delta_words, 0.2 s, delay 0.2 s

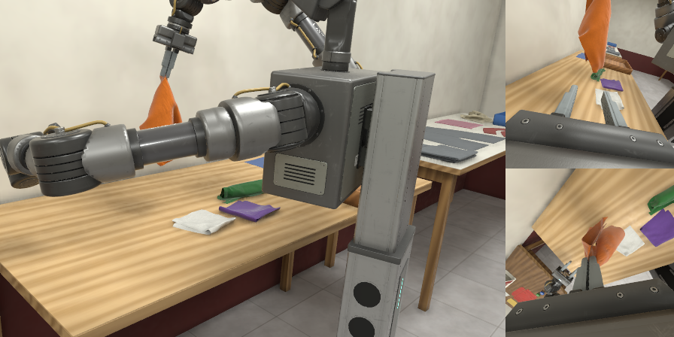R -241 128 1345, -25 96 -11, 89 27 37, 2. L -360 347 1134, 55 16 82, 83 0 -55, 44. Base. Camera 1346, 2 28 96, 100 -7 0

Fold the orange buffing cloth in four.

R left 2 up 16 near 5 tipaway 3 ccw 12 tipleft 3 close 2 L right 1 down 1 away 1 tipaway 2 cw 1 tipright 1 B500500500
